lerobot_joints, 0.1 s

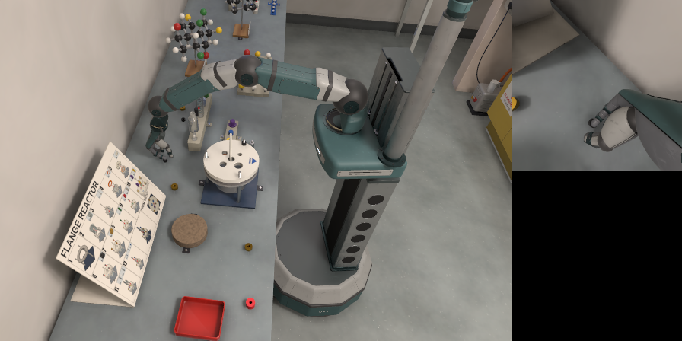R joints 9 73 53 47 0, 693 -85 29, -49 7 -87, 86 -13 -50, 7, tips 15 31 125, 15 62 125, 6 44 75. Torso joints 700. Base. Camera 487 1014 1173, -9 -66 -74, -100 7 5
{"j1.pos": 8.9, "j2.pos": 73.1, "j3.pos": 53.2, "j4.pos": 46.7, "j5.pos": -0.4, "grip.pos": 7, "thumb_x.pos": 15.1, "thumb_y.pos": 31.2, "thumb_z.pos": 124.8, "index_x.pos": 15.3, "index_y.pos": 61.9, "index_z.pos": 125.5, "middle_x.pos": 5.6, "middle_y.pos": 43.6, "middle_z.pos": 74.5, "t1.pos": 700.3, "forward.pos": 0.0, "left.pos": 0.0, "turn_left.pos": 0.0}

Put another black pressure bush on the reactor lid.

{"j1.pos": 6.5, "j2.pos": 73.9, "j3.pos": 51.9, "j4.pos": 47.3, "j5.pos": 0.0, "grip.pos": 9, "thumb_x.pos": 15.1, "thumb_y.pos": 31.1, "thumb_z.pos": 124.4, "index_x.pos": 14.4, "index_y.pos": 65.4, "index_z.pos": 126.1, "middle_x.pos": 5.5, "middle_y.pos": 43.5, "middle_z.pos": 74.5, "t1.pos": 700.1, "forward.pos": -0.1, "left.pos": 0.0, "turn_left.pos": 0.0}
